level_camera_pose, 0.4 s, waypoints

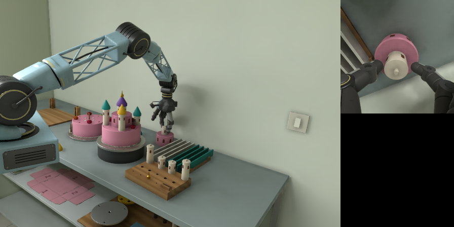R 7 556 1535, 1 100 0, -41 0 91, 54, tips 0 -40 176, 30 125 157, 0 37 178, -30 123 159. Base. Camera 658, 2 29 96, 100 -6 0
R502639634501600500459500591054t500500500i500500500m500500500r500500500 B500500500

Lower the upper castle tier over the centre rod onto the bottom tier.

R502640634501600500460500591048t500503500m500496500r500502498
